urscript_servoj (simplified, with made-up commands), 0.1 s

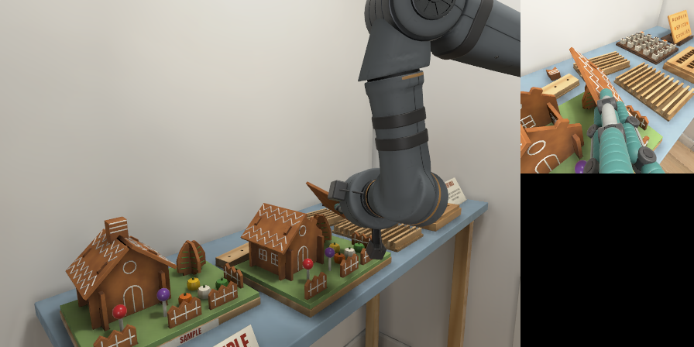R joints 34 -88 61 129 -116 86 123, 565 -56 166, 74 -60 -30, -29 -70 66, 13. Torso joints 855. Base. Camera 146 572 381, 72 -66 -19, -68 -73 -4
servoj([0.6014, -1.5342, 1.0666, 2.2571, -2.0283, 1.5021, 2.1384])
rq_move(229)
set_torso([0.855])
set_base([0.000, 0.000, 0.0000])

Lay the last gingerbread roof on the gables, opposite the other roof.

servoj([0.5948, -1.5377, 1.0497, 2.2901, -2.1405, 1.5162, 2.0585])
rq_move(239)
set_base([0.000, 0.000, -0.0001])
